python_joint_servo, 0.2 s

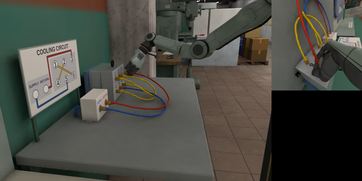R joints -34 47 56 42 -86 -138, 619 536 960, 44 55 -71, -88 40 -24, 5, tips 22 38 129, 25 70 131, 8 54 75, -14 52 67. Torso joints 661. Base. Camera -711 792 1277, 93 -21 -30, -23 -97 -3
arm.servo_j([-0.599, 0.824, 0.969, 0.725, -1.498, -2.403])
arm.gripper.move(0.005)
arm.move_thumb(0.022, 0.038, 0.129)
arm.move_index(0.025, 0.070, 0.131)
arm.move_middle(0.008, 0.054, 0.075)
arm.move_ring(-0.014, 0.052, 0.067)
torso.move(0.661)
base.move(0.000, 0.000, 0.000)

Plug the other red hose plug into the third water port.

arm.servo_j([-0.604, 0.820, 0.970, 0.727, -1.471, -2.402])
arm.gripper.move(0.000)
arm.move_thumb(0.023, 0.048, 0.124)
arm.move_index(0.026, 0.061, 0.126)
arm.move_middle(0.008, 0.055, 0.075)
